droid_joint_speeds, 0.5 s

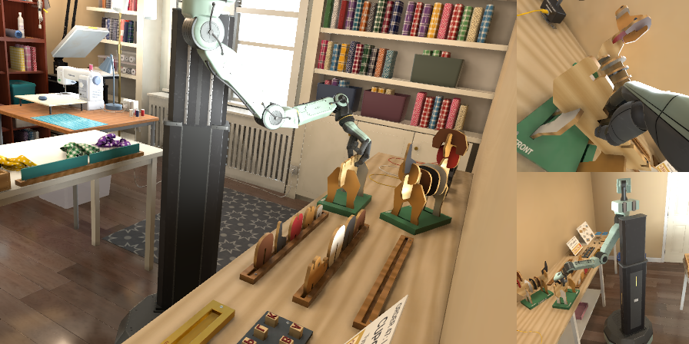R joints -111 41 64 -41 -95 43, -32 662 183, 28 -17 -94, 58 82 2, 3, tips 18 44 149, 29 66 150, 6 65 151, -13 51 67. Torso joints 765. Base. Camera 1537 -10 632, -94 16 -31, 13 99 11

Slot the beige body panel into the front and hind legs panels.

[0.00, -0.01, 0.03, 0.00, -0.02, -0.01, 0.95, -0.005, -0.062, 0.024, 0.005, 0.033, 0.014, -0.002, 0.034, 0.017, 0.000, 0.000, 0.000, 0.000, 0.000, 0.000, 0.000]
